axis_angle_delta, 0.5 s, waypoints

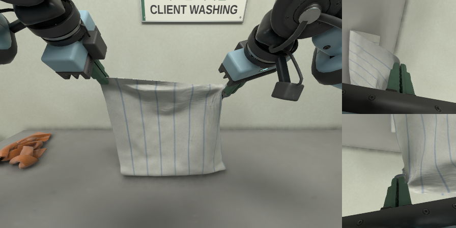R 581 -159 333, 72 1 -70, -24 94 -24, 2. L 571 168 363, 72 0 -70, 70 1 72, 2. Base. Head 0 24. Camera 245 0 412, 91 0 -41, 0 -100 0

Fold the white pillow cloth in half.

right position: -5.3 0.0 -5.4; rotation: -0.03 1.00 0.01 9.2
left position: -5.5 -0.1 -5.5; rotation: 0.00 1.00 0.00 9.6; gripper: 0.0
base: 0.0 0.0 0.0
